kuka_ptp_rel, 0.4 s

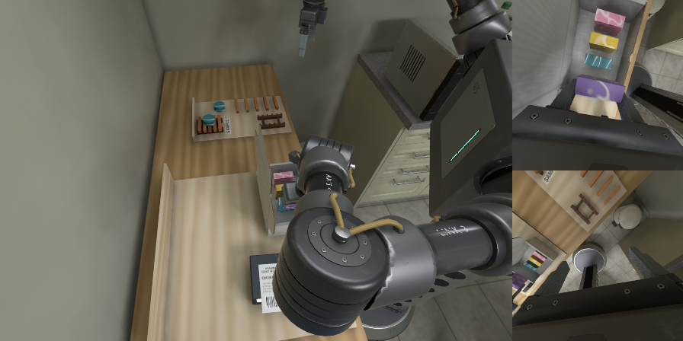R joints 133 21 -130 82 -75 42 142, 578 -268 1260, 0 0 -100, 0 -100 0, 110. L joints 108 41 -116 133 -57 -8 -61, 432 201 1053, 15 -24 -96, -85 -52 0, 68. Torso joints 837. Base. Camera 398 598 1680, 24 -57 -79, -92 -39 1

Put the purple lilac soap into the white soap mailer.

R: PTP_REL {A1 -0.05, A2 -0.03, A3 -0.04, A4 -0.08, A5 0.01, A6 0.02, A7 -0.05}
L: PTP_REL {A1 -1.79, A2 -0.73, A3 -0.16, A4 -1.22, A5 0.53, A6 -1.29, A7 -0.86}
L: GRIP(58.7)
